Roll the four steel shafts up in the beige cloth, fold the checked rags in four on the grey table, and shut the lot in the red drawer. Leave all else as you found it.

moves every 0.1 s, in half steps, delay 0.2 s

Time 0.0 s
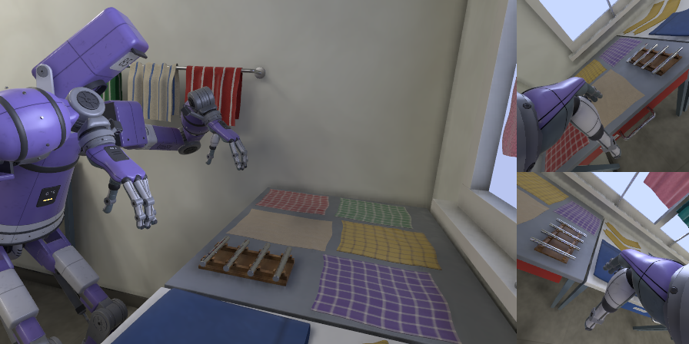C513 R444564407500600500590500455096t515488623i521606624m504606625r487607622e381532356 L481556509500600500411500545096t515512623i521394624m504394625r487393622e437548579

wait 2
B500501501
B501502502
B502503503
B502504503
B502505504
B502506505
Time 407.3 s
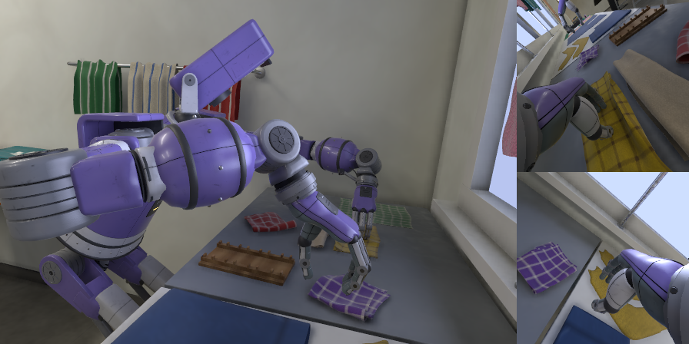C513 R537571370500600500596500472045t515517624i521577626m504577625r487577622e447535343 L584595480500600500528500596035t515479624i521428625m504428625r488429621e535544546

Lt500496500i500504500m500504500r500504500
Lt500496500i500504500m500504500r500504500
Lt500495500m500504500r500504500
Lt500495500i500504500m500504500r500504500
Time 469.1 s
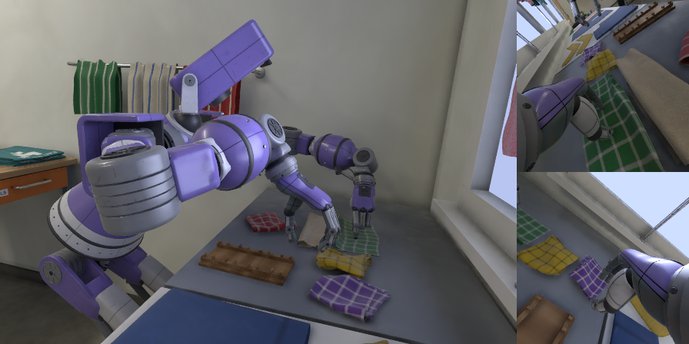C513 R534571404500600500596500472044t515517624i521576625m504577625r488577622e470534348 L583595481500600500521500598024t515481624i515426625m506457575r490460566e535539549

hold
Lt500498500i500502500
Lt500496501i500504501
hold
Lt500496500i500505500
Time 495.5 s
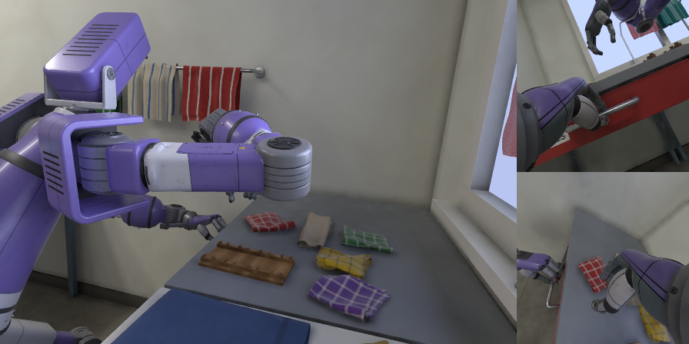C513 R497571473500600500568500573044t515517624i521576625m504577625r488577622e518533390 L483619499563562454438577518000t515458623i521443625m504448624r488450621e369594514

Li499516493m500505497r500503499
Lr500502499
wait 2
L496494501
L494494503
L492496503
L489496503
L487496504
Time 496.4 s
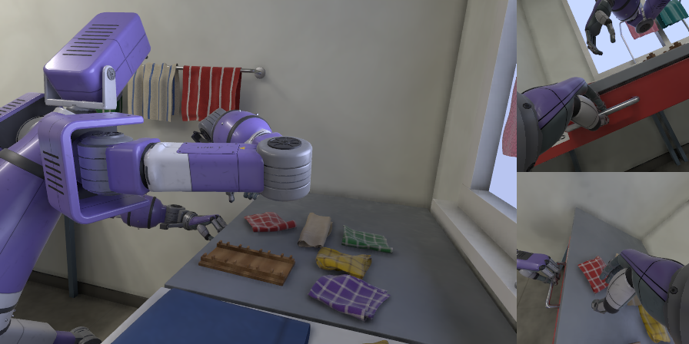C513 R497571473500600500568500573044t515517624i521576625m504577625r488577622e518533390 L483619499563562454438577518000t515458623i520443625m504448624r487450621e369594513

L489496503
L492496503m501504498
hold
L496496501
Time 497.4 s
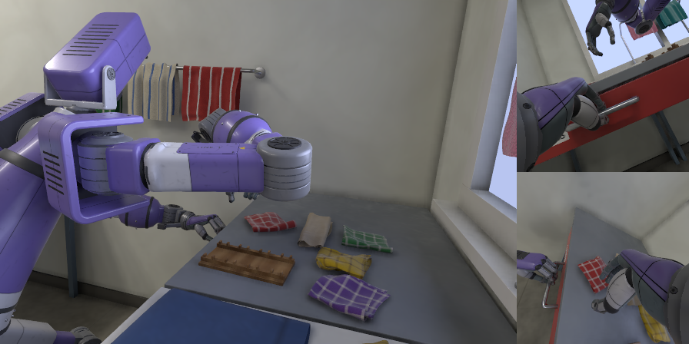C513 R497571473500600500568500573044t515517624i521576625m504577625r488577622e518533390 L481619499563562454438577518000t515457623i520443625m505448624r487450621e367594514

L477496506
L475496506e477504495
L469496509e473506491
L465496511i499517493m500503499r501503498e470504493
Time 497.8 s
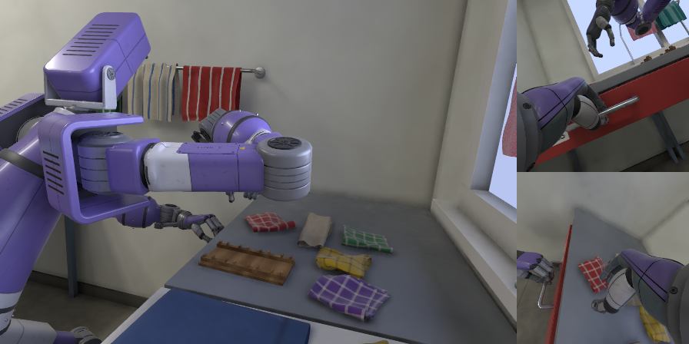C513 R497571473500600500568500573044t515517624i521576625m504577625r488577622e518533390 L477619500564562454438577518000t515457623i520443625m505448624r487450621e363594513

L462496511
L461496512
L461494512
L461494512
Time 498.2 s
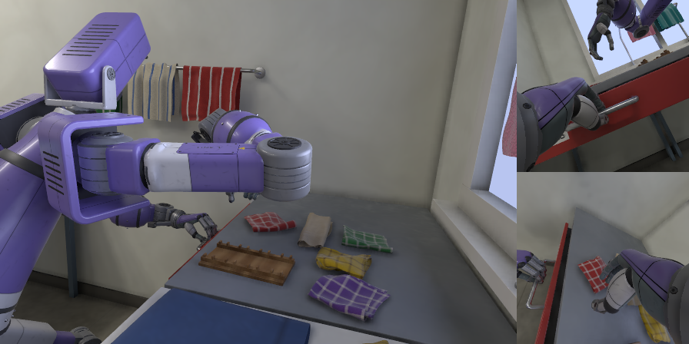C513 R497571473500600500568500573044t515517624i521576625m504577625r488577622e518533390 L471619502563562454438577518000t515457623i519443625m505448624r488450621e357595512

L461494512
L461494512
L458494512i501518492r500504498
L459494511
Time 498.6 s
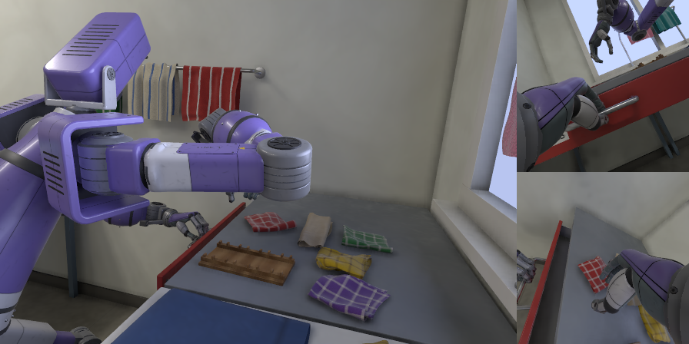C513 R497571473500600500568500573044t515517624i521576625m504577625r488577622e518533390 L463619504563562454438577518000t515457623i519443625m504448624r488450621e351594512

L461494512
L461494512e470496491
L461494512
L458494512
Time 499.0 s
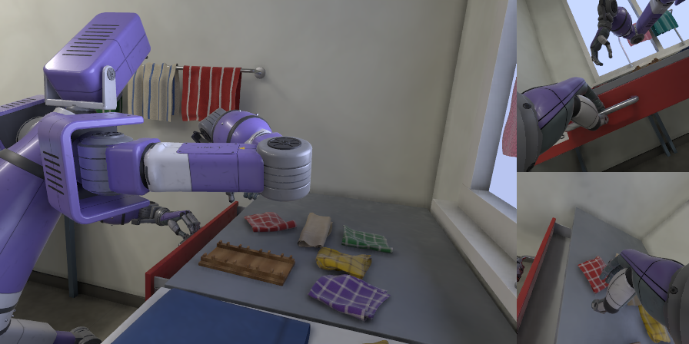C513 R497571473500600500568500573044t515517624i521576625m504577625r488577622e518533390 L456619506563562454438577518000t514457623i518443625m504448624r487451620e345593511

L461494512
L461494512
L461494512
L461494512e473498488
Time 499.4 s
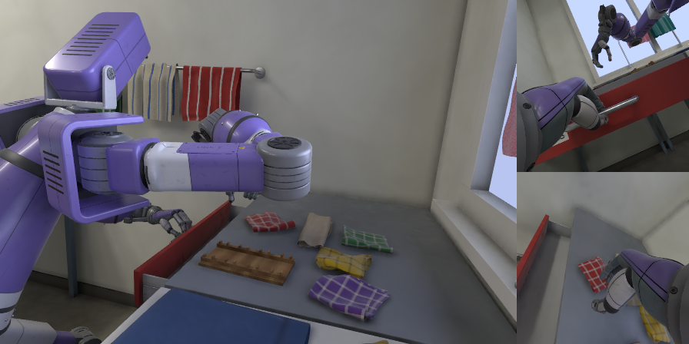C513 R497571473500600500568500573044t515517624i521576625m504577625r488577622e518533390 L448619508563562454438577518000t514457623i518443625m504448624r487451620e339591509

L461494512e474498486
L462494511
L468494510
L472494509
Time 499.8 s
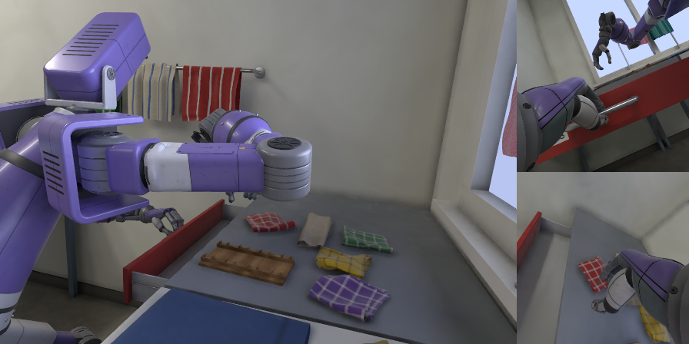C513 R497571473500600500568500573044t515517624i521576625m504577625r488577622e518533390 L441619510563562454438577518000t514457623i518443625m504448624r487451620e335590507

L476494507i502519492r501502499
L480494506e487498493
L485494505i501518492e491502492
L489494500i498515493e494504492
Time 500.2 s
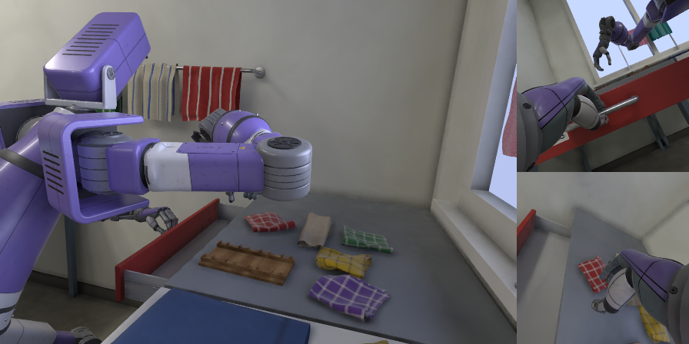C513 R497571473500600500568500573044t515517624i521576625m504577625r488577622e518533390 L437619512564562454438577518000t516457623i523444625m505449624r488451620e332589506

Li496513494m500504497e496502493
L494494497
hold
Li497514494r500500501
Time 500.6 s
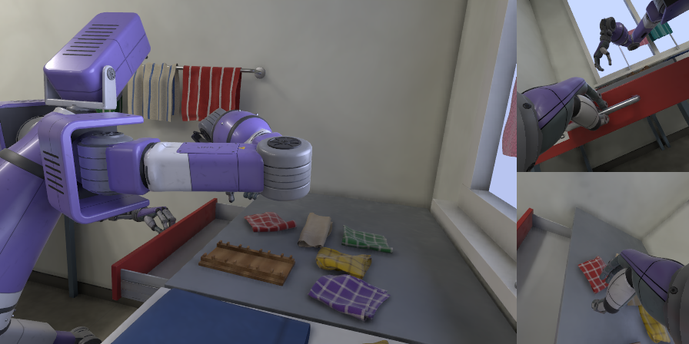C513 R497571473500600500568500573044t515517624i521576625m504577625r488577622e518533390 L436619512564562454438577517000t515457623i523445624m504450623r488452620e331590505

hold
L494492500t503480491i499513494m500502499
L492492503t503482492i500513495
L487494504t503483493i500512496m500501500
L483494503i499511496
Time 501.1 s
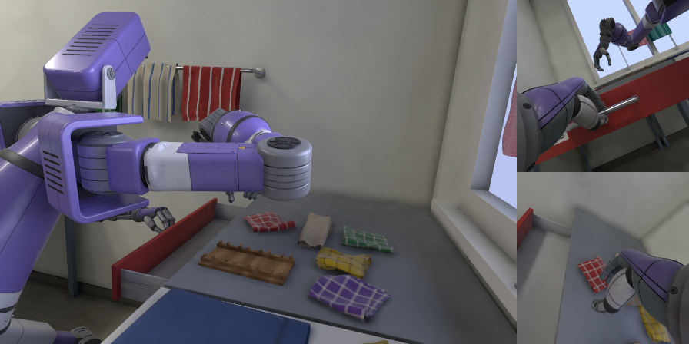C513 R497571473500600500568500573044t515517624i521576625m504577625r488577622e518533390 L435619512564562454438577517000t514457623i521445624m504450623r488451621e331590505

L482494505t503484493
L479494505t503484494
L479494505t503485494i499511495
L479494505
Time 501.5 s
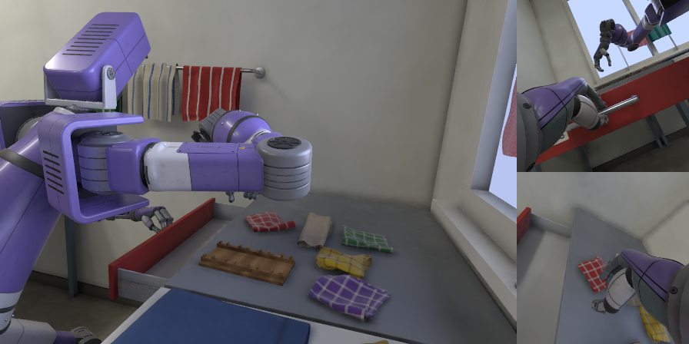C513 R497571473500600500568500573044t515517624i521576625m504577625r488577622e518533390 L433619513564562454438577517000t515457623i522444625m504450623r488451621e329589504

L480494503i498510496
L480494503
L480496503
L482496505
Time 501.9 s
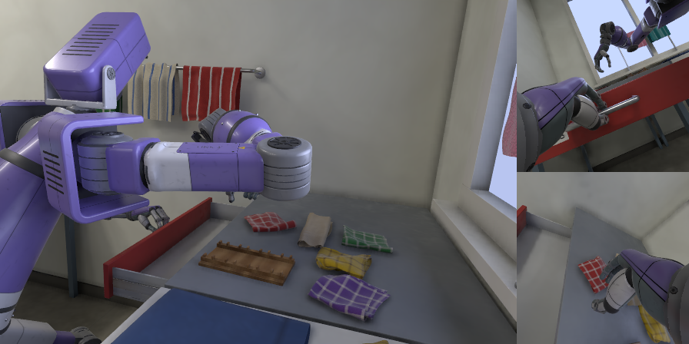C513 R497571473500600500568500573044t515517624i521576625m504577625r488577622e518533390 L429619514564562454438577517000t515457623i521444625m504450623r488451621e327588504

L485496505i500511496r500502499e493502493
L489494503e496506490
L493496502e497504492
L494496500
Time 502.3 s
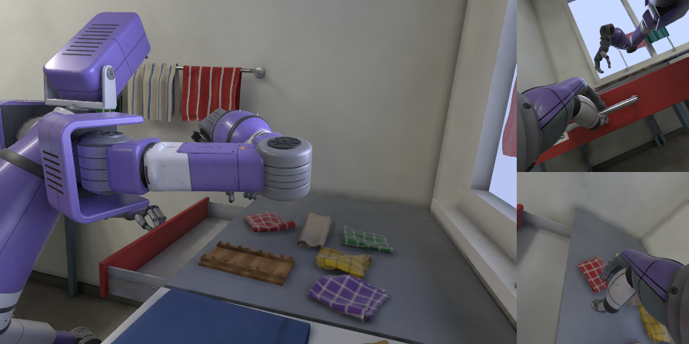C513 R497571473500600500568500573044t515517624i521576625m504577625r488577622e518533390 L426619515564562454438577518000t515457623i521444625m504450623r488452621e326589502

hold
hold
L494496500
L492496500
L486496503
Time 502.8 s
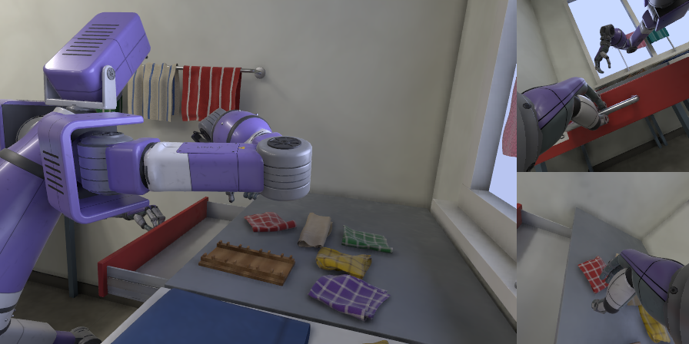C513 R497571473500600500568500573044t515517624i521576625m504577625r488577622e518533390 L426619515564562454438577518000t515457623i522444625m504450623r488452621e326589502

L482494505
L479496505
L479496505
L479496505t503486495r501502498
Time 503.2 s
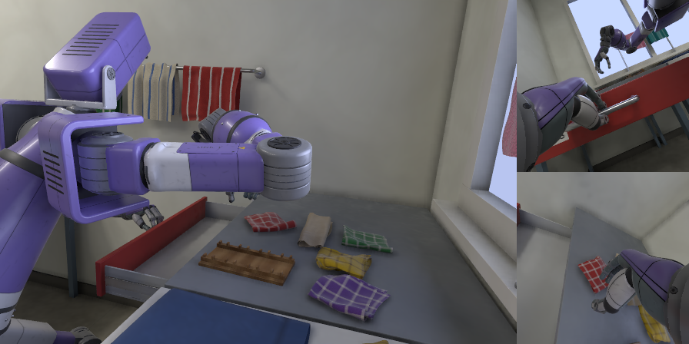C513 R497571473500600500568500573044t515517624i521576625m504577625r488577622e518533390 L423619516564562454438577518000t515457623i522444625m504450623r488452621e325588502

L479496505
L479496505
L480496503
L483496503e494502492
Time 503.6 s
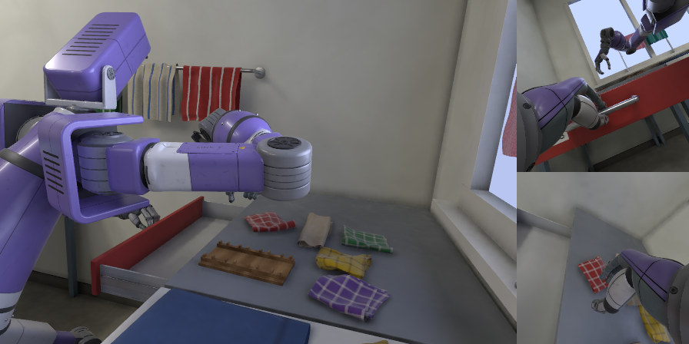C513 R497571473500600500568500573044t515517624i521576625m504577625r488577622e518533390 L420619517564562454438577518000t515457623i522444625m504450623r488452620e323587501

L487496502t504485494i499512495e497506489
L487494502e497504492
hold
Lt502484493i498512496r500500501
